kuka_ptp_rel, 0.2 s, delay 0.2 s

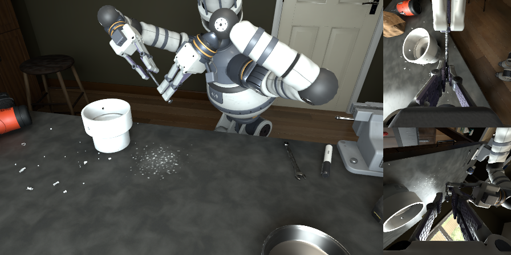R joints 134 18 99 75 -38 -60 13, 435 118 177, -11 86 -50, -65 32 69, 20. L joints 155 66 89 113 -67 -79 -23, 419 205 140, 47 -40 -78, -88 -32 -37, 5. Torso joints 368. Camera 738 812 460, -46 -70 -54, -84 55 0

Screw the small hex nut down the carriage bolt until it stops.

R: PTP_REL {A1 -2.49, A2 -0.36, A3 3.87, A4 0.52, A5 -4.29, A6 -1.31, A7 -23.13}
L: PTP_REL {A1 -0.24, A2 0.00, A3 0.04, A4 0.08, A5 -0.10, A6 0.08, A7 0.04}
L: GRIP(0.0)
